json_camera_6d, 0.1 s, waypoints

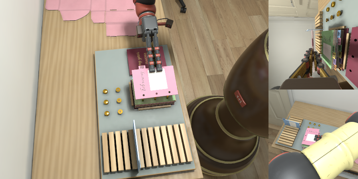R 73 -77 766, 13 97 -23, -5 24 97, 3. Base. Camera 1555, 1 -42 -91
{"arm": {"position": [0.073, -0.077, 0.766], "rotation": [-0.991, 0.113, -0.077, -0.049, 0.236, 0.971], "gripper": 0.003}, "base": [0.000, 0.000, 0.000]}

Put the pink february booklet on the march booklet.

{"arm": {"position": [0.073, -0.069, 0.781], "rotation": [-0.991, 0.110, -0.074, -0.046, 0.235, 0.971], "gripper": 0.000}, "base": [0.001, 0.000, 0.000]}
